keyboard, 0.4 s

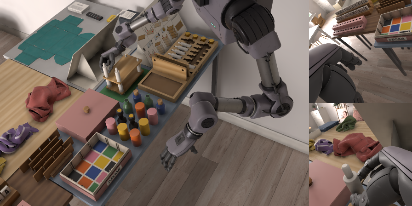R -383 1233 1358, -15 64 -75, -97 5 24, 8, tips 16 32 124, 22 65 125, 5 45 63, -12 43 56, -28 40 51. L -7 1055 671, 8 100 -5, 97 -7 23, 96, tips 15 12 123, 26 -105 124, 5 -106 125, -16 -106 122, -40 -102 103. Base. Camera 1377, -7 75 66, 100 9 0

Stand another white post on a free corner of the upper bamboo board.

R> a1 f1 x8 thumb 0 3 -1 index 0 -3 -1
